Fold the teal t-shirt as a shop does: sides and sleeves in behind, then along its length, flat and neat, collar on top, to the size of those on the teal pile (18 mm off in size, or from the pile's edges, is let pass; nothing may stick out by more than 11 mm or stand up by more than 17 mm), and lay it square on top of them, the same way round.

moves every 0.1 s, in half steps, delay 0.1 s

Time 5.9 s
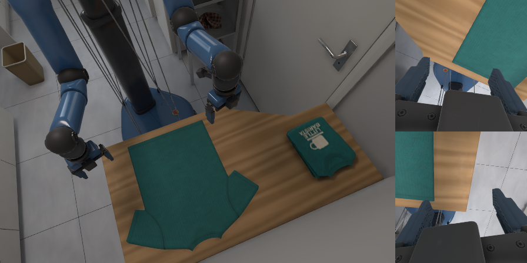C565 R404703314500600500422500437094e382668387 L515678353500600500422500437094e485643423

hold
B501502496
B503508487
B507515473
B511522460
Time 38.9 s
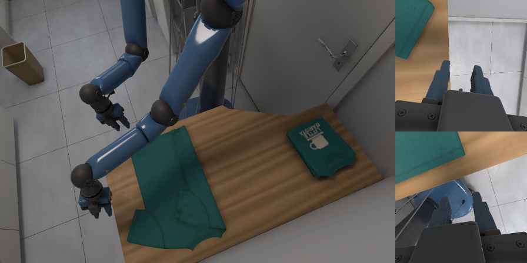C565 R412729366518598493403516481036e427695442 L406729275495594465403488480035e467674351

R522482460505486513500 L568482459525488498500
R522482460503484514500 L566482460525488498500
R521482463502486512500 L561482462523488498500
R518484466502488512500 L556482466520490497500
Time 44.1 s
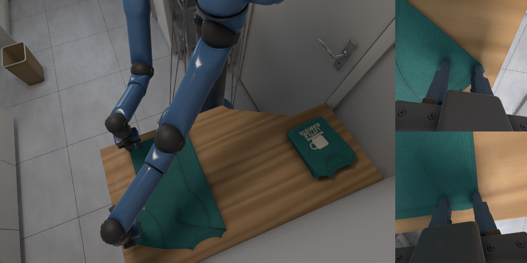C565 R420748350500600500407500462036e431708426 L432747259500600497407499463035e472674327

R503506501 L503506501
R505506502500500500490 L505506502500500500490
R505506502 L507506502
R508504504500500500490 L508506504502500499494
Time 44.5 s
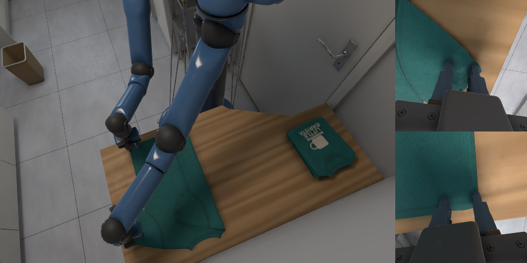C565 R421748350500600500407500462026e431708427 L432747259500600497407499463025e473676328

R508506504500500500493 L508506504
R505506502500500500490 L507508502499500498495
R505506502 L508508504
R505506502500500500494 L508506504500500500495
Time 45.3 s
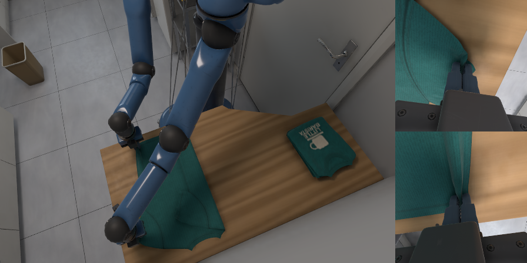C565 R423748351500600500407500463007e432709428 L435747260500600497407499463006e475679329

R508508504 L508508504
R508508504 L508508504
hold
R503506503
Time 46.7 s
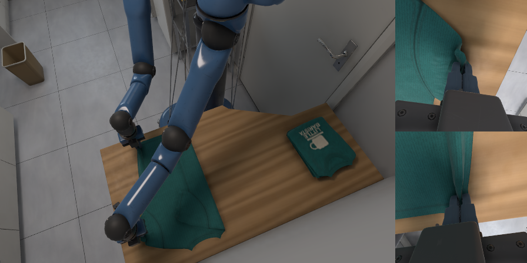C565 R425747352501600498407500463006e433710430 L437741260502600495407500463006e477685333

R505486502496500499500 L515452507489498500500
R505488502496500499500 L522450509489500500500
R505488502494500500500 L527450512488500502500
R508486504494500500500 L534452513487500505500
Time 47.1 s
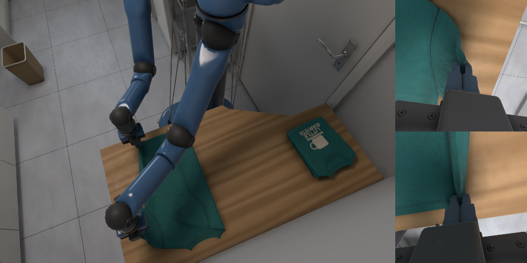C565 R425744352501600495407499463006e433711431 L441732262502599487407496462006e479690337

R510484505494500500500 L539454516487500505500
R513486506494500500500 L547458519486498507500
R513488506494500502500 L552462522486498509500
R515490505495500504500 L557468524489500510500
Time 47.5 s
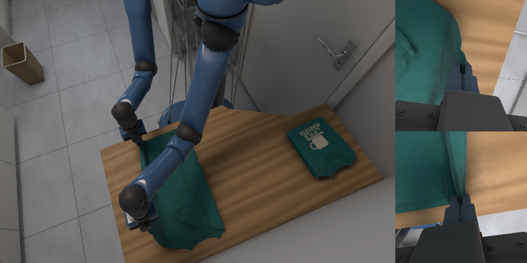C565 R428741354500599489407496463006e434712434 L452721267495597475408486463005e487701345

R515492505495500504500 L562476525489500512500
R515494505495500504500 L564484524490498514495
R515496507495500504500 L564492526493498515500
R515498507497500503500 L564502526495500515500
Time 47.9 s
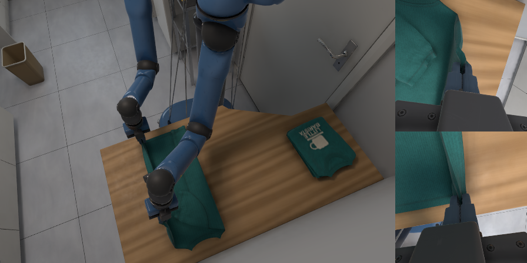C565 R431739355498599486407492463006e436713436 L464717272487594468410475463005e495707351

R515498505497498503500 L562512525497502516500
R515502505498498505500 L559520522499502515500
R513504506499500504500 L554526521501502515500
R510504505 L547532519503502514500
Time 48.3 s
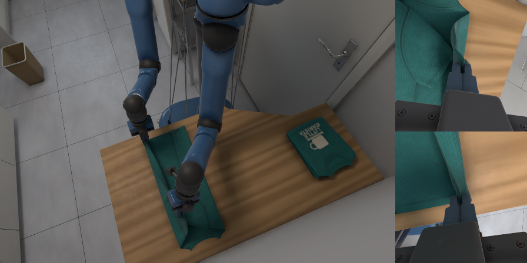C565 R434740356494599484408489462006e437714438 L478720277475591466414464465004e505713359

R510506503501500504500 L542536517503504514500
R508508504 L536540513505504513500
R508508504501500502500 L530542513506504511500
R505506502501502502500 L523540511505504509500
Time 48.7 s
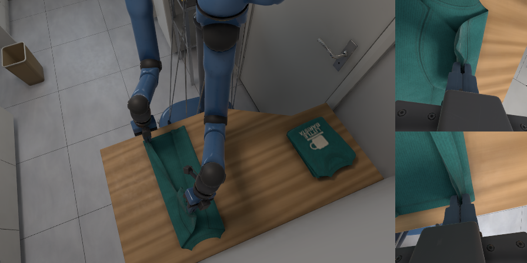C565 R436741357492598484408487462006e439715439 L487730281464589471417455466004e512716368

R503506503501502504500 L517538507505504507500
R503508501 L512538504504504505500
R503508501 L510536503506502504500
R503506501 L505530502506502504500
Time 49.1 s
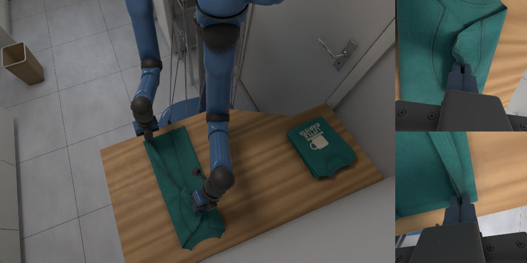C565 R437743357490598485408486463006e439715440 L490738282459588475418453467004e514717371

L503524503
R500502500503500501500 L503512501503502501500
hold
L500500500500500500500
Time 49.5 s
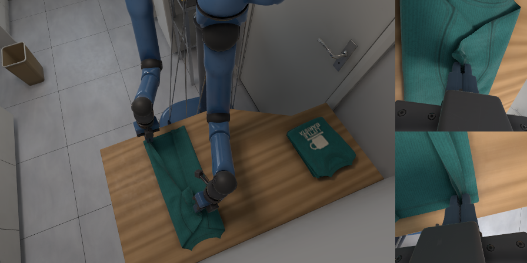C565 R437744357490599486408485463006e439715440 L491741282458588478419452467004e514717371

hold
hold
hold
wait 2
L495488498497498497509
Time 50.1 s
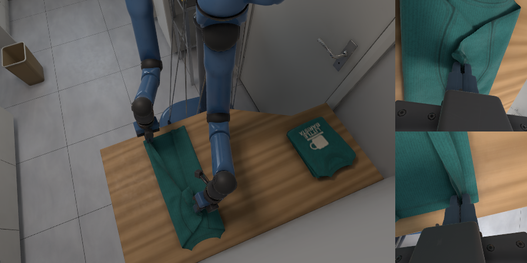C565 R437743357490599486408485463006e439715440 L491742282458588477418453467004e514717371

R500498500498500501500 L487476494496498495490
R498496501497500499500 L480468492494496494500
R498496501497500499497 L476462492492496490500
L471456489492496488500
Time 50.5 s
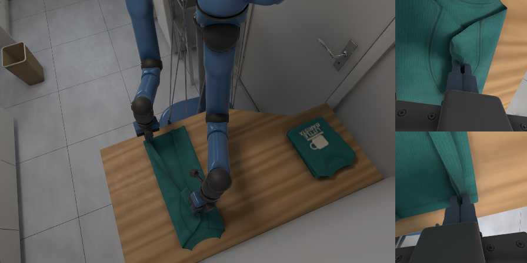C565 R437743357490598485408485463006e439715440 L487735281464589472417456467004e512717369

R498498501 L466454487492494488500
R498496501497498499506 L461458484493494487500
R497494499497498499490 L455462482495496487500
L450468479497498486500
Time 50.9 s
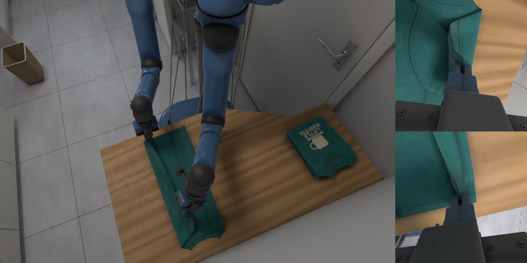C565 R437742357491598483408485463004e439715441 L478726277474591466414462466004e507715363

R499496498 L448474480499498485500
R500496500497500499500 L451480481502498487500
R498496501 L456484484502498489500
R498496501 L463486485500500489500
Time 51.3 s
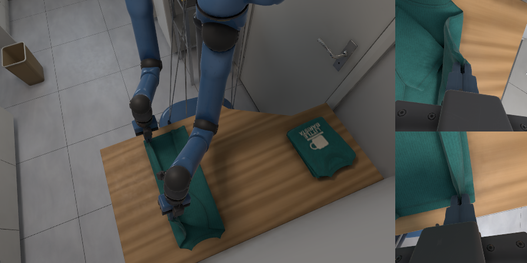C565 R436741357491598482408485463004e439715441 L467721273484593467411472464004e499710355

L473488488499500492500
L485494495
hold
L502500499
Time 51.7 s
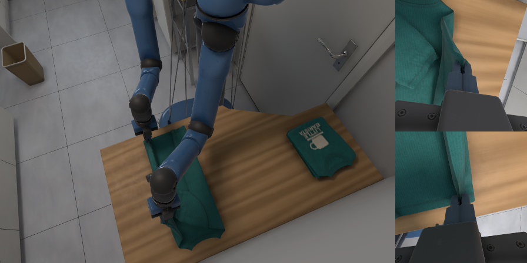C565 R436741357492598482408485463004e439715441 L463720271487593467410475464004e496708353

hold
hold
hold
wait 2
L508504504501500502509
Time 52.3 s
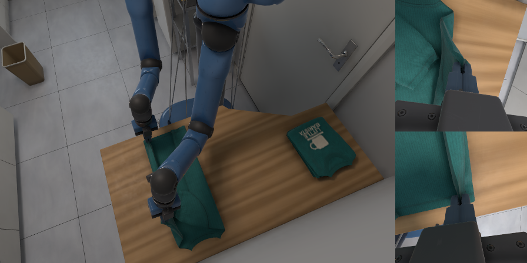C565 R436741357492598482408485463004e439715441 L464720271487593467410475464004e496708353

R503500501 L517508505502500506490
R505502502501500502500 L524512507501502508500
R505502502501500502508 L527516510501502510500
R503502503501500502500 L531520510502502512500
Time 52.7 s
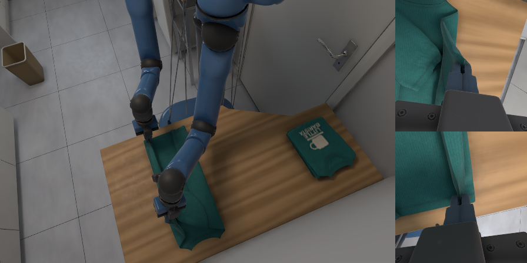C565 R437742357491598483408485463004e439715441 L468723273482593468411470465004e500711356

R503502503 L534522511502502512500
R505502502501500502500 L534524513503502514500
R505502502501500502490 L536528513503502514500
R507502502501500502500 L536532511505504513500
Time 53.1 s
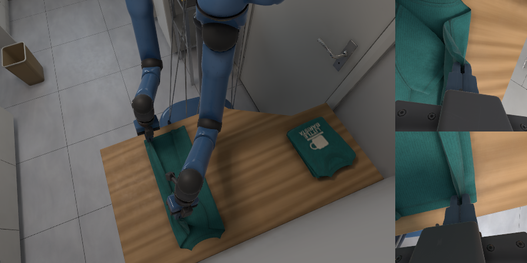C565 R438742357490598483409484463005e439715441 L476728275472591470414462465004e506714361

R507502502 L531532510504504511500
R504502501501500502500 L529532511504504511500
R503502501 L527532510506504511500
R503502503501500502500 L522530507505504509500
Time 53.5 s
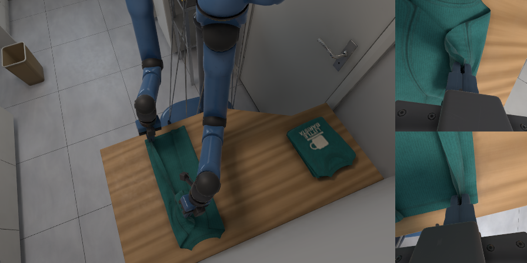C565 R439743358488598484409483463004e440715441 L482735277464589474416456466004e510715365

R505502502 L519526506505502507500
L517522505502502506500
R503500501 L512518504502502506500
R501500502501502502500
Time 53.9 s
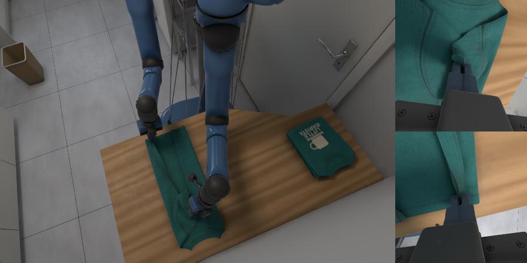C565 R440743358488598484409482463004e440715441 L486740278458588477418453467004e512716367

L503502501
hold
hold
R500500500500500500517 L500498500500500500517
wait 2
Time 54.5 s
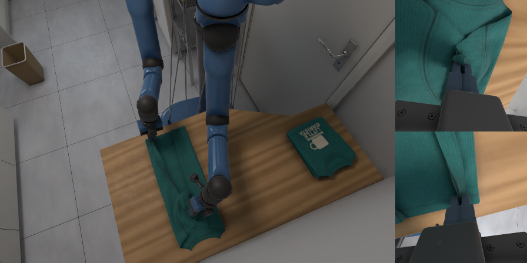C565 R440743358487598484409482463004e440715441 L487741279458588478418453467004e513716367

hold
hold
hold
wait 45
R508498504499500496500 L508498504501500497500
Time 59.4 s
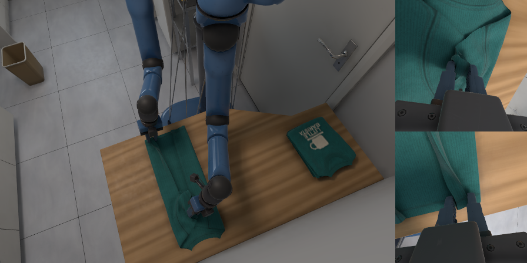C565 R440743358487598484409482463021e440715441 L487741279458588478418452467021e513716367

R515498507500498494503 L518496509502500493503
R520498508504498492500 L525496510502500493503
R522498507504500492500 L527496512502500493500
R522498509503500490500 L529498511501500491500
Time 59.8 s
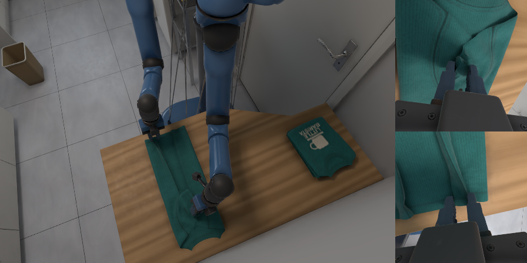C565 R444743360492599485408487463024e441715442 L491740281462590479416457466021e513716368

R524500513505500490500 L530500513500500489504
R523498511504500488500 L532500512500498489500
R525494510502500487504 L532498514498496488500
R522486509498500488500 L530488513495496487500
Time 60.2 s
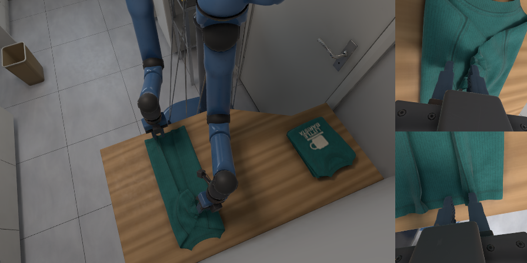C565 R448743362500599488408495462028e441715442 L498740283469593479414463465025e514717369

R521478505495500491503 L527478512495496487506
R516470503489500493500 L525468510493496486500
R513462502485500495505 L522462509490496484505
R513458500485500495500 L518460509490496484500
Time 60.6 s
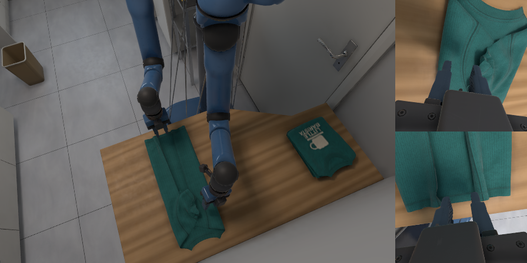C565 R452737363506598482407499463036e441716444 L503735285480594473411470464036e514717371

R510462499486500496500 L515462507491496486500
R504478501 L510476503
hold
L500500500500500500500
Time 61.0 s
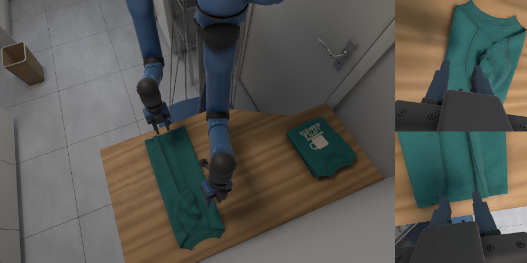C565 R454731363508596474407498463036e441716445 L506728287487594468410475464036e513718372

hold
R501500497500500500505 L497500499500500500493
R502502495 L483500495
R506506492504500501512 L467500490501500497485
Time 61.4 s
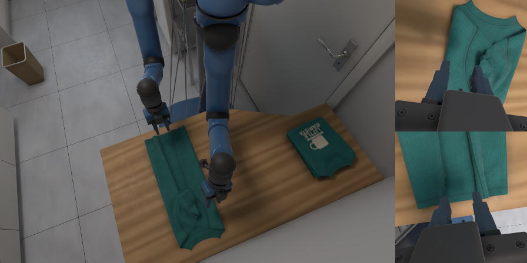C565 R454731362508596474407498463036e441716445 L506729286487594468410475464036e513718372

R506510487507500502500 L457500487502500495500
R507512485507500502517 L452502483502500495484
R509514484507500502500 L447504483505500496500
R511512483507500502508 L446506485507502495495
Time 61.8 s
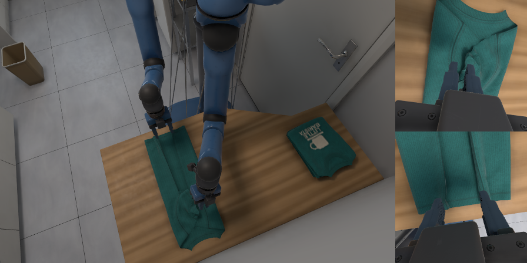C565 R456733359507598479407499463057e442715442 L496729283491595469409479463013e510717369

R511512483508500504500 L446510485509502495500
R511514483508500504508 L448514484511502494493
R511514483509500501500 L455520486511502494500
R509512484509500501507 L463524490511500494500
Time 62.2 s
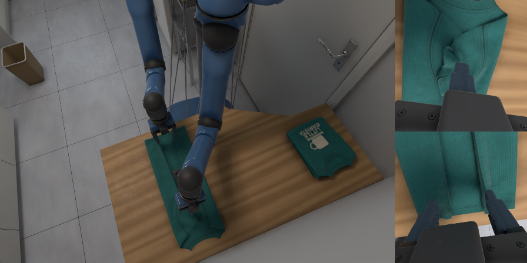C565 R459737355505599486407499463073e444712435 L483733279495597478408487463000e504713361

R509512484507500502500 L475526494507500495500
R510512486505500502505 L484528497504500499500
R509510488505500502500 L496528499
R507508489504500501500 L503524503
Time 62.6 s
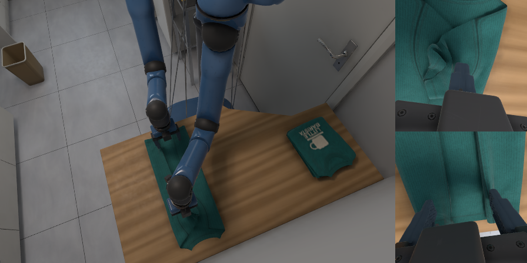C565 R461740352503600491407500463085e445710430 L479739278497598482408490463000e502712359

L515516507
L527506512
R500498500500500500500 L534500513499502503500
L537500515498502505500
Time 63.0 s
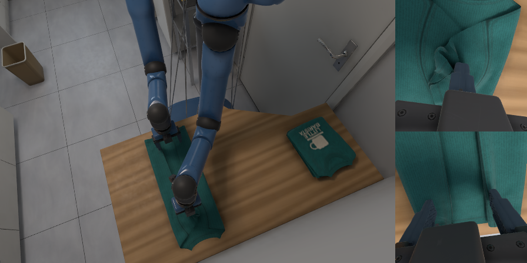C565 R461740351503600492407500463085e445710429 L484741281496598481408489463000e505714363

L539500516498500505500
L538502516
L537504515499500504500
L537504515498500505500
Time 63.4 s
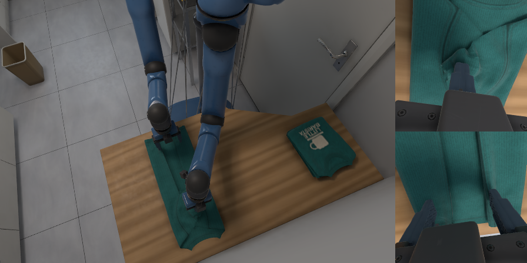C565 R461740351503600492407500463085e445710429 L493742284493598480408486463000e509716368

L538502516495500504500
L538502516497498503500
L537498515497498503500
L537492515495500504510
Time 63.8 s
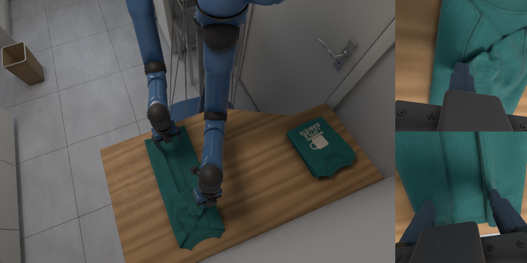C565 R461740351503600492407500463085e445710429 L501742287490597477409482463000e512718374

L535482515492500503500
L533472516490498501524
L527462512487496500500
L522458509487496500518
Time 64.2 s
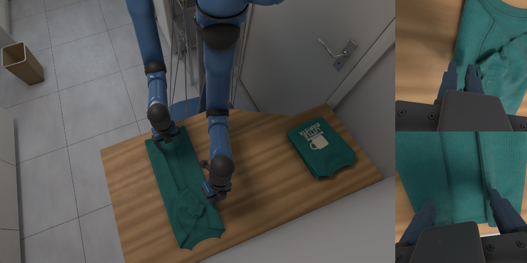C565 R461740351503600492407500463085e445710429 L508736290488594469410477464024e514719378

L515458507489498500500
L510462503493498498500
L504478501496500499500
hold
